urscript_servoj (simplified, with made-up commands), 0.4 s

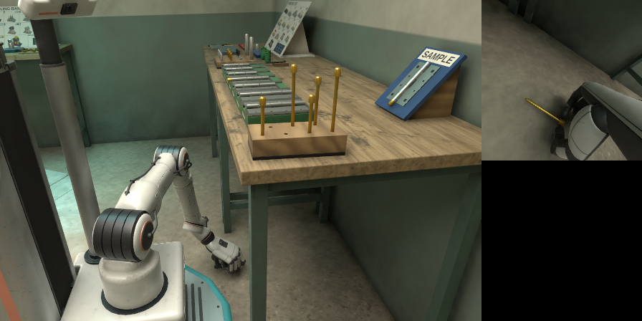R joints -72 79 82 -79 48 138, 354 475 -1, 0 0 -100, 95 -32 0, 12, tips 25 43 155, 25 91 157, 9 62 105, -14 57 94, -30 56 85. Torso joints 18. Base. Camera 244 -710 1118, 13 89 -43, 99 -16 -2
servoj([-1.2595, 1.3826, 1.4319, -1.3769, 0.8387, 2.4114])
rq_move(232)
set_thumb([0.025, 0.043, 0.155])
set_index([0.025, 0.091, 0.157])
set_middle([0.009, 0.062, 0.105])
set_ring([-0.014, 0.057, 0.094])
set_little([-0.030, 0.056, 0.085])
set_torso([0.018])
set_base([0.000, 0.000, 0.0000])

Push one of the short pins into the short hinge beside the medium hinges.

servoj([-1.2587, 1.3886, 1.4232, -1.3751, 0.8393, 2.4080])
rq_move(233)
set_thumb([0.024, 0.044, 0.154])
set_index([0.025, 0.090, 0.157])
set_middle([0.009, 0.061, 0.105])
set_ring([-0.014, 0.058, 0.093])
set_little([-0.030, 0.056, 0.084])
